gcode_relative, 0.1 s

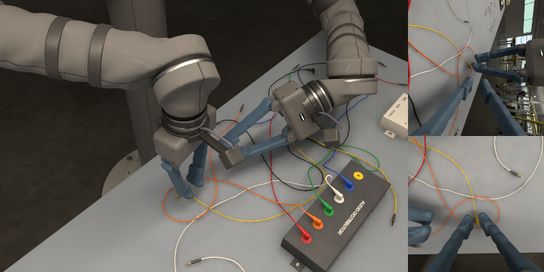R 564 -50 41, 1 1 -100, 56 -83 0, 14. L 537 35 66, 0 -91 -42, -31 -39 87, 14. Camera 923 -160 594, -62 23 -75, 36 93 0

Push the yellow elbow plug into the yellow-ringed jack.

T1 G91 G1 X-2.9 Y-1.7 Z-5.0 A0.1 B-0.3 C0.0 S14.0
